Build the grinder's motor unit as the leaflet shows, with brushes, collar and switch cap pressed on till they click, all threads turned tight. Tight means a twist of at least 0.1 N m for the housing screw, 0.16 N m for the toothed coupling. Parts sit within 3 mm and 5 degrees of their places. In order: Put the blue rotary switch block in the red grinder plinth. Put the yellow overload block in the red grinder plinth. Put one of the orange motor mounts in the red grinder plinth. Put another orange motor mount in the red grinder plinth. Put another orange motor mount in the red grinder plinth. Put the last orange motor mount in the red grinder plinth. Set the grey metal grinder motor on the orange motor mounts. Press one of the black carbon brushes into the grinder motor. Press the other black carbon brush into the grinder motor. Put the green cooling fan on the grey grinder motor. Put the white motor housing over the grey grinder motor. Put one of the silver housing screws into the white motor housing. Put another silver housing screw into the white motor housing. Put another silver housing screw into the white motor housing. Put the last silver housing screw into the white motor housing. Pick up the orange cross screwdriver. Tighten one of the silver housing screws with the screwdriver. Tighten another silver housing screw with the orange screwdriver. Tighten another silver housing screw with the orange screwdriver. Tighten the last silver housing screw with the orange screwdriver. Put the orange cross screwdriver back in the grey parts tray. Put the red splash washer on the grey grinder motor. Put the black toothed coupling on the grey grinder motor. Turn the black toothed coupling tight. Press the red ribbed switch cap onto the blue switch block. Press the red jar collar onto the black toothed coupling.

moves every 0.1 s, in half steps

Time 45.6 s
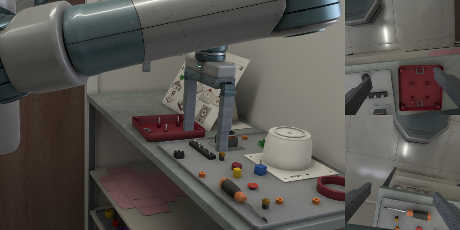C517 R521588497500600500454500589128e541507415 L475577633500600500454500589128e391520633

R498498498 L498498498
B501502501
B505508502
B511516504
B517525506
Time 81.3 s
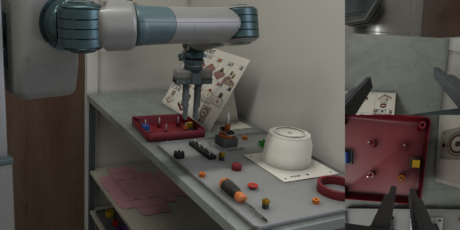C517 R523623653500600500596499529026e546533576 L453577748500600500441500581128e369519735

R572452383500504500500e542462384
R578462374500504500500
R578472372500506500500
R577476370
R577482370500506502500
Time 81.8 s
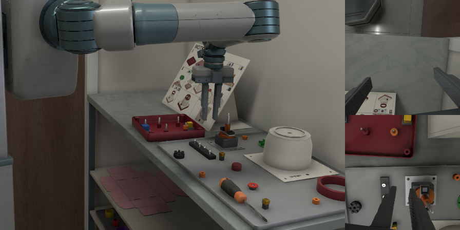C517 R538617629501600501597499526026e553527550 L453577748500600500441500581128e369519735

R579486368498506502504
R581492368e506494367
R581494368498504500500
R579498368500504500500
R579500368500506500500
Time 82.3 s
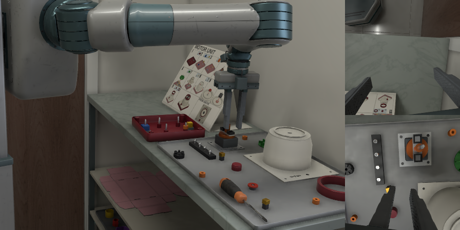C517 R554616604500600501597500523030e554526523 L453577748500600500441500581128e369519735

R579502368
R581504368498506500500e478506386
R581506368498506500500e475508394
R581508368e472510399
R579510368498506498500e470514407
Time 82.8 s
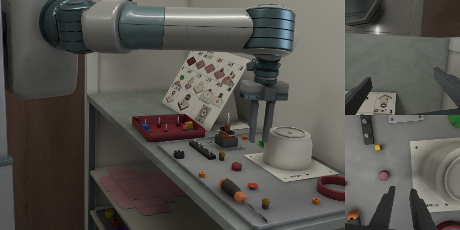C517 R570617578500600501598500519030e550528499 L453577748500600500441500581128e369519735

R579512368e469512413 Le506508501
R579514370500506498500e468512421
R579516370e470514431
R576520372500506500500e471518438
R576526372e474514451
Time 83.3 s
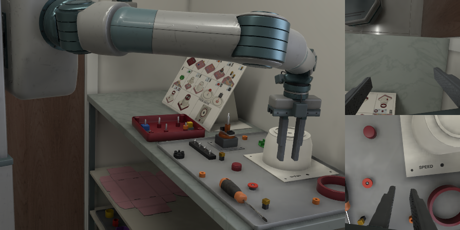C517 R586620553500600501599500516030e543531483 L453577748500600500441500581128e369520735

R576532374498506500500
R573538377
R562544397
R545546421500504498500
R527536452
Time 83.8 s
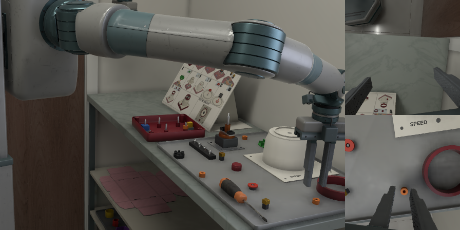C517 R598629532500600501599500513030e539535476 L453577748500600500441500581128e369520735

hold
hold
R500500498
hold
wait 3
R496496501
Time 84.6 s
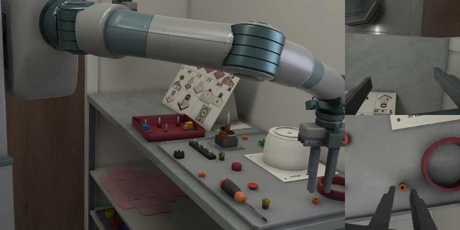C517 R600631530500600501599500512030e539536476 L453577748500600500441500581128e369520735

R495496503
hold
hold
hold
hold
R498516500498500500500
